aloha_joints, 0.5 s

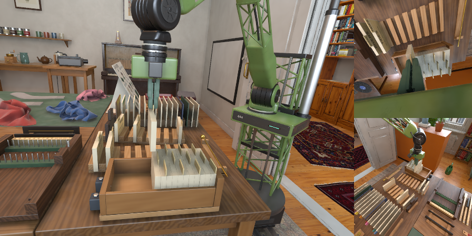R joints -5 40 84 0 56 -54, 941 76 196, 0 0 -100, -86 51 0, 2. Torso joints 577. Base. Camera 1241 492 346, -65 -69 -31, -74 67 7
[-0.087, 0.695, 1.471, -0.003, 0.979, -0.944, 0.02, 0.577, 0.000, 0.000, 0.000]

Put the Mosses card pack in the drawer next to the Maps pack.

[-0.131, 0.755, 1.345, -0.002, 1.037, -0.886, 0.00, 0.577, 0.000, 0.000, 0.000]
